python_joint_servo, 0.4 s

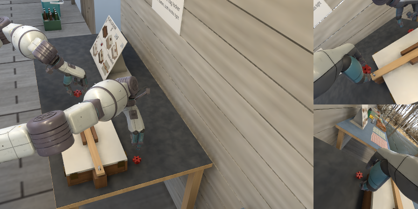R joints 146 19 -118 72 -89 106 -40, 875 -172 104, 0 -1 -100, -9 -100 1, 34, tips 21 20 153, 21 96 155, 9 54 93. L joints 141 56 -89 125 70 -83 70, 682 168 177, 0 0 -100, -100 -1 0, 17, tips 22 -32 153, 23 -82 155, 9 -56 78. Torso joints 285. Base. Camera 553 -1040 1050, 33 71 -62, 93 -37 7
right.servo_j([2.553, 0.337, -2.056, 1.262, -1.547, 1.859, -0.697])
right.gripper.move(0.034)
right.move_thumb(0.021, 0.020, 0.153)
right.move_index(0.021, 0.096, 0.155)
right.move_middle(0.009, 0.054, 0.093)
left.servo_j([2.467, 0.976, -1.553, 2.181, 1.230, -1.454, 1.229])
left.gripper.move(0.017)
left.move_thumb(0.022, -0.032, 0.153)
left.move_index(0.023, -0.082, 0.155)
left.move_middle(0.009, -0.056, 0.078)
torso.move(0.285)
base.move(0.000, 0.000, 0.000)

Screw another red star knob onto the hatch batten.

right.servo_j([2.476, 0.356, -2.072, 1.246, -1.558, 1.828, -0.614])
right.move_thumb(0.021, 0.021, 0.153)
right.move_index(0.021, 0.095, 0.155)
right.move_middle(0.008, 0.054, 0.093)
left.servo_j([2.467, 0.977, -1.553, 2.182, 1.230, -1.454, 1.230])
left.gripper.move(0.002)
left.move_thumb(0.023, -0.045, 0.150)
left.move_index(0.025, -0.070, 0.151)
left.move_middle(0.009, -0.056, 0.079)
